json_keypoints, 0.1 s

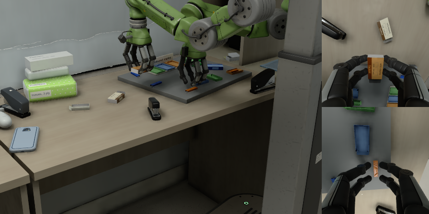R 308 57 55, 0 -1 -100, -100 8 0, 18, tips 18 -17 147, 18 17 146, -18 17 147, -18 -17 147. L 438 202 108, 0 -2 -100, 100 -2 0, 32, tips 18 24 146, 18 -24 146, -18 -24 146, -18 24 146. Base. Camera -676 1314 625, 62 -68 -39, -74 -67 1
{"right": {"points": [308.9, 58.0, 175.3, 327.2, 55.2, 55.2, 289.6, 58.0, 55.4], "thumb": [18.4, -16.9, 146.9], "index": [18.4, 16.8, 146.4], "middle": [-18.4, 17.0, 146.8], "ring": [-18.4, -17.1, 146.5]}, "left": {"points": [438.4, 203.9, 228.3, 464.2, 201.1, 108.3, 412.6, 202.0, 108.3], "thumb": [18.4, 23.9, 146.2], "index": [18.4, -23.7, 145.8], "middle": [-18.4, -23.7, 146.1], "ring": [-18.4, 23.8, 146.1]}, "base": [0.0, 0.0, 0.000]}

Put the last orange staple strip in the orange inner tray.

{"right": {"points": [308.5, 62.2, 173.9, 327.0, 60.7, 53.8, 289.1, 63.3, 54.0], "thumb": [18.4, -17.4, 146.5], "index": [18.4, 17.1, 146.5], "middle": [-18.4, 17.3, 146.9], "ring": [-18.4, -17.4, 146.6]}, "left": {"points": [448.5, 219.4, 235.6, 466.1, 217.9, 115.5, 429.4, 218.3, 115.7], "thumb": [18.4, 15.6, 144.0], "index": [18.4, -12.1, 142.4], "middle": [-18.4, -11.1, 142.6], "ring": [-18.4, 11.2, 142.6]}, "base": [-0.2, -0.1, 0.000]}
